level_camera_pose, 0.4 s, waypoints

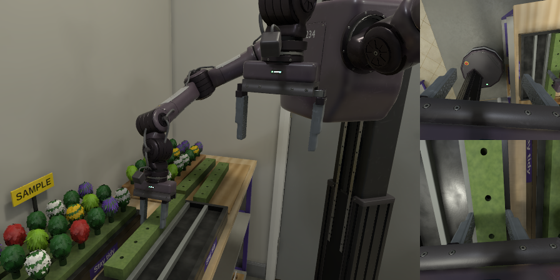R -152 461 751, -6 98 -19, -96 0 28, 49. L 112 129 477, 0 100 0, -88 0 48, 110. Base. Camera 546, 1 28 96, 100 -2 0
R462615438494598481404500528049 L528532369500600500412500548110 B500500500

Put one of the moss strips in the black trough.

R462618438494598481404500528041
